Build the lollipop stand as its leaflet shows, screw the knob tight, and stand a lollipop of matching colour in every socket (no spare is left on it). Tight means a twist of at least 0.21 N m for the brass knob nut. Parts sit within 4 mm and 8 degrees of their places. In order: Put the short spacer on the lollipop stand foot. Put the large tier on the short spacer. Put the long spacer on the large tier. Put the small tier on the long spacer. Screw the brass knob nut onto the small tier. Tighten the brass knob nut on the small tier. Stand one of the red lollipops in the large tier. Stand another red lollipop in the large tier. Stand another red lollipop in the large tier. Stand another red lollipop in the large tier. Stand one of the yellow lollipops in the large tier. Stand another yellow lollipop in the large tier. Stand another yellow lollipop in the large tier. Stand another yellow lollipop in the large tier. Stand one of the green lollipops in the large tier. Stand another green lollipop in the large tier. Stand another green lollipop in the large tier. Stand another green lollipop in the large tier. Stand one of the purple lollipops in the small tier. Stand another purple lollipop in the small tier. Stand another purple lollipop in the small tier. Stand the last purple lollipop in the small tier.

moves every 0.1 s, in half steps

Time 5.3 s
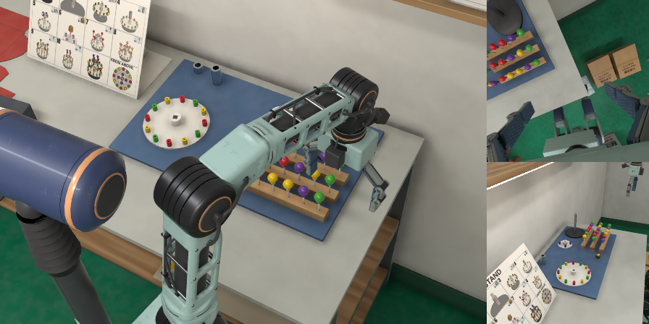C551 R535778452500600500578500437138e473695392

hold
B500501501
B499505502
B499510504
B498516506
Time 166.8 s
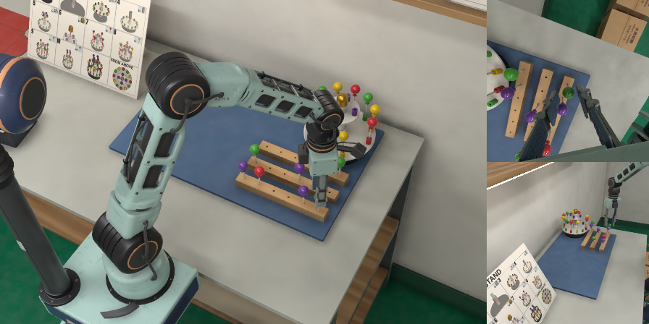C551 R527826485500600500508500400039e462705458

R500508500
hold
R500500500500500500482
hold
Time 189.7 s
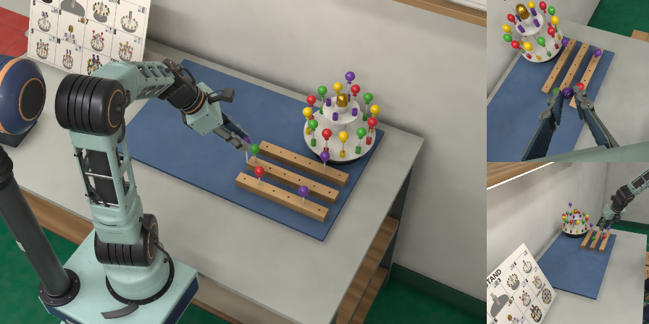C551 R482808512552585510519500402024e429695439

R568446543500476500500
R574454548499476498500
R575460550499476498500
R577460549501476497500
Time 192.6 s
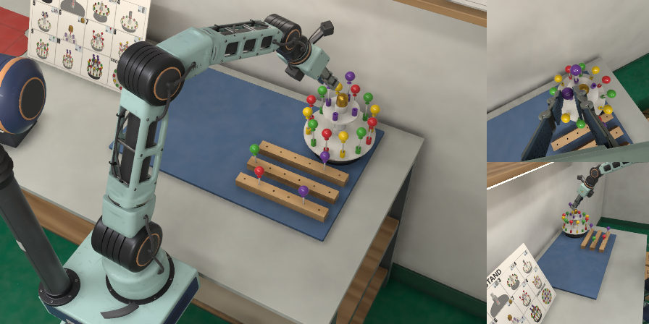C551 R535794546540585535572494431024e450703464

R500504500500500500509
hold
hold
R497494499
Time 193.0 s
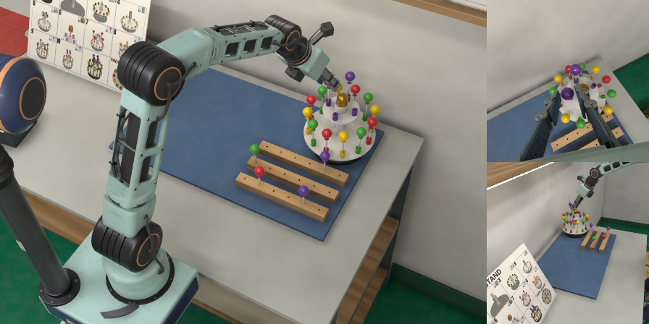C551 R535794546540585535572494431033e450704464

R488474489
R477456474500498500506
R471474448501496502500
R470508428501494502500
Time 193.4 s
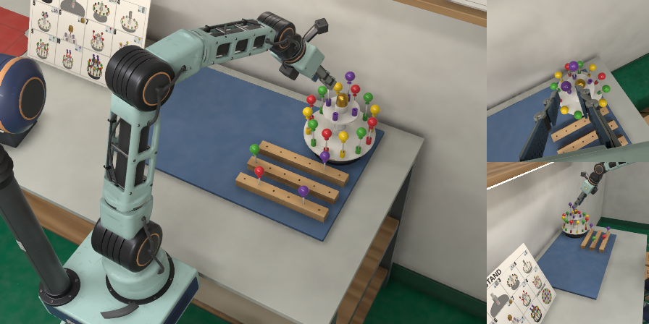C551 R531788542540585535573494432037e445700457

R474536420501492502500
R477548417501490504500
R480554418501490504500
R480554418501492504500
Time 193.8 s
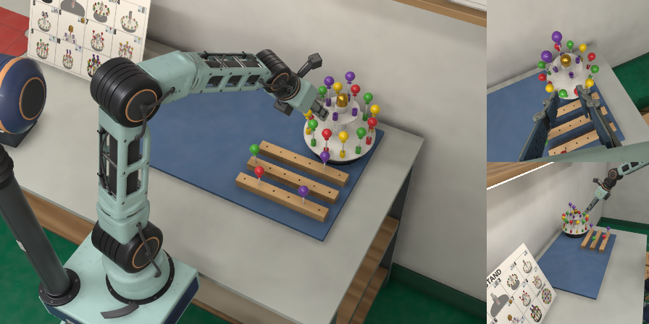C551 R525798522536585539578496438039e442697446

R476552418501492504500
R476548413501490502500
R478546412501490502500
R479542414501490502500
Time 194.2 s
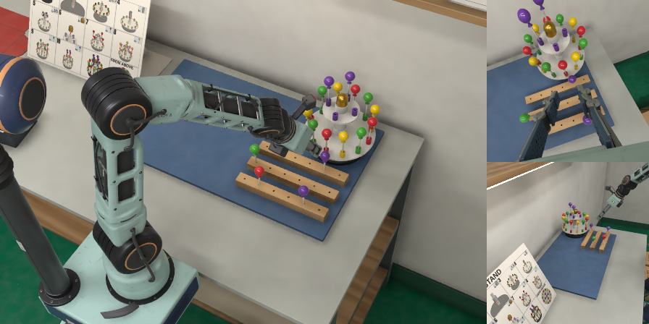C551 R520809504532585543582498443039e439695439

R476540413501490502500
R477534415501490502500
R482526432499492503500
R489518451499494503500
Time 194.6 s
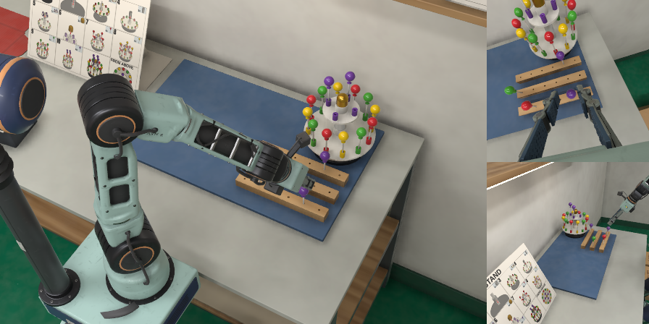C551 R515816487528584546585500448039e437695435

R494510475
hold
hold
hold
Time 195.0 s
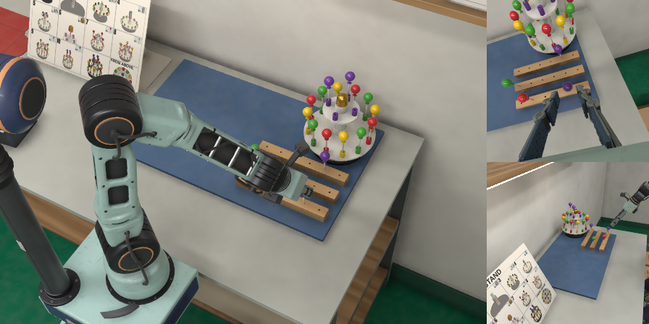C551 R514817483527585546586500449039e437695434

R506526513
R512550524
R513554527
R511540522
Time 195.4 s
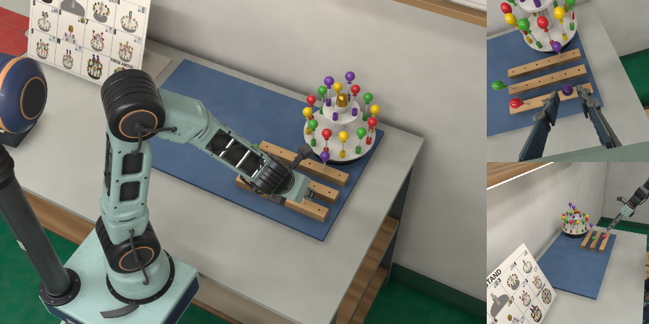C551 R516826487526585546586500449039e447697439

R506522513
hold
hold
R499498498500500500482
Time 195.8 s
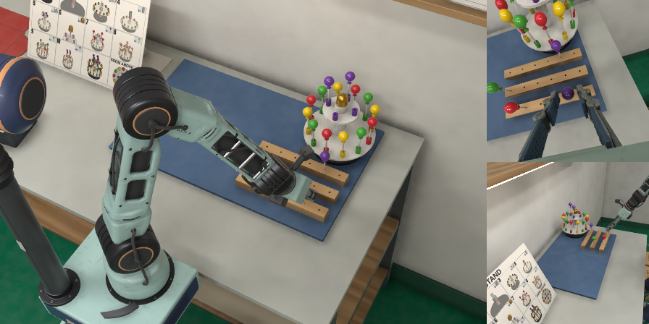C551 R517828489527585546586500449039e450698441

hold
hold
hold
R501496502
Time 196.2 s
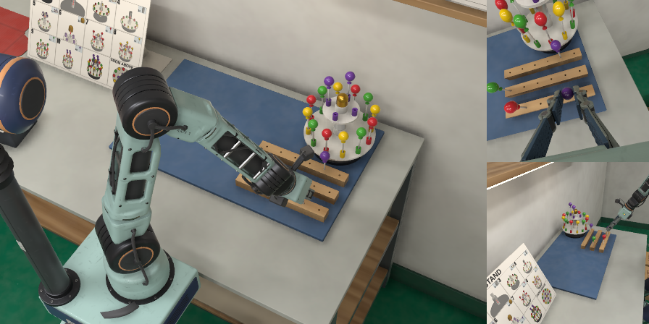C551 R517828488527585546586500449024e450698441

R501470502
R501440504500498500495
R509422514
R521418527500496500500
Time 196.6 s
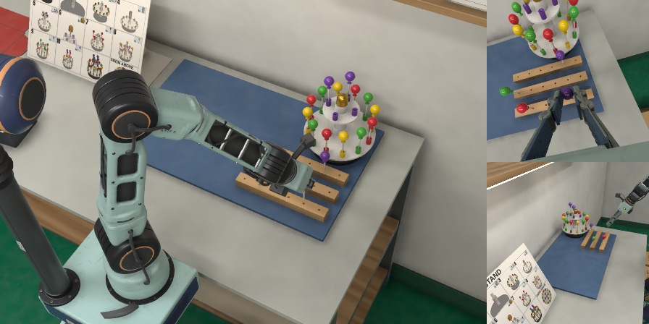C551 R517819489526585546587500450024e441696437

R534428546500494500500
R545440561500494500500
R550448570500494500500
R547448569502494499500
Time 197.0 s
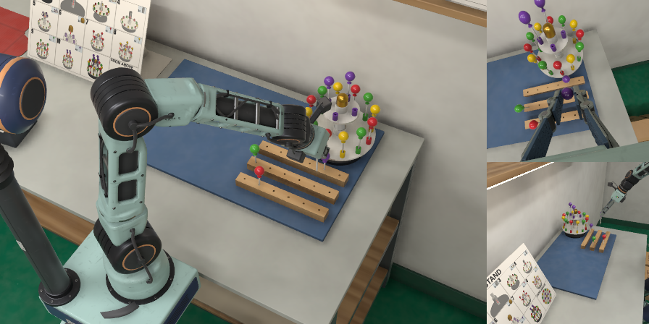C551 R527803502524585546589500454024e443696440

R547446569502494499500
R549446568502496499500
R549448568502496499500
R549448568502494499500
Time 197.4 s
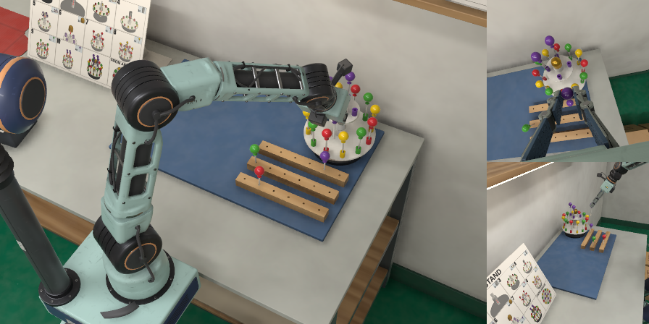C551 R538791517522585547591501458024e451699447

R549448568501494497500
R547454567501494497500
R542478560502494499500e539526542
R535510550502494499500
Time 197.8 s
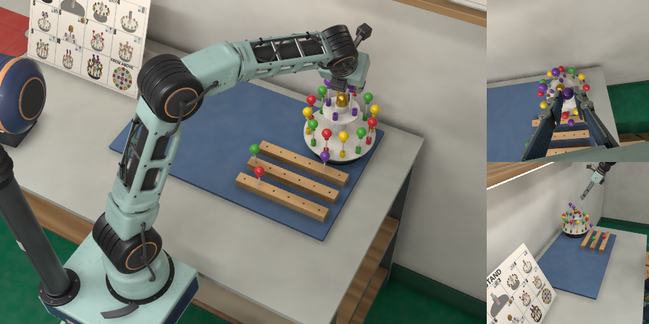C551 R548782531519586548593500462024e460704456

R520532529
R506536506
R499522498
hold
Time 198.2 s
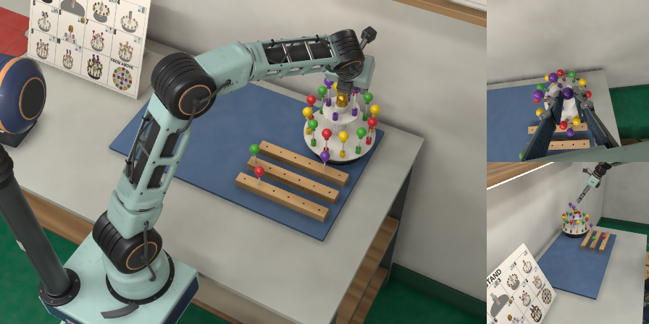C551 R551788535519585549593500463024e464707459

hold
R503506503
R507512508
R507518508503500501500
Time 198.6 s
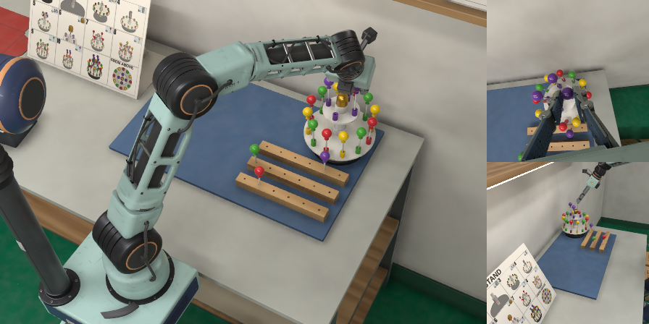C551 R552789535519585549593500463024e465707460

R503520501
R503522497503500503500
R503520497502500506500
R504514499
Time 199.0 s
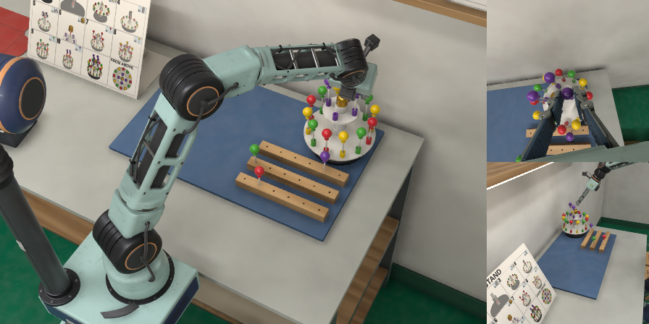C551 R552794535517584551593503464024e467709460

hold
hold
R500502500500500500515
R500502500500500500509
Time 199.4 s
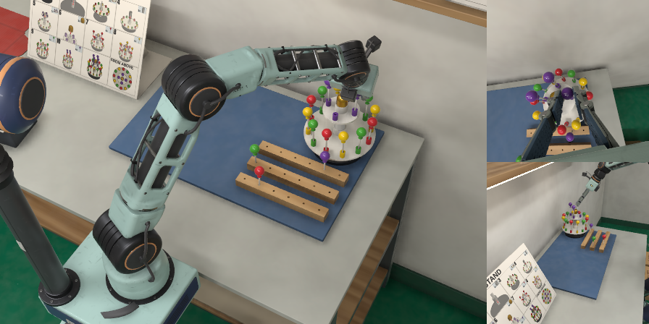C551 R552794535516584551593504464025e468709460

hold
hold
R499494496
R495476485
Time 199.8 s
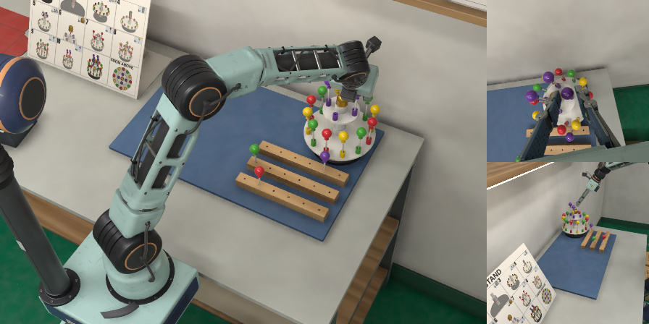C551 R552794535516584551593504464033e468709460

R488460470500500500506
R475470454498498501500
R458498442496498499500
R452530442494498500500
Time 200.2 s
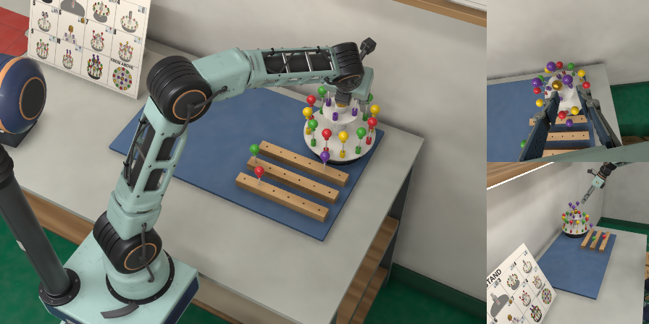C551 R547789526516585550593503464039e461704454

R449552447492496501500
R455566451492496501500
R456572455492496501500
R462572462492496502500
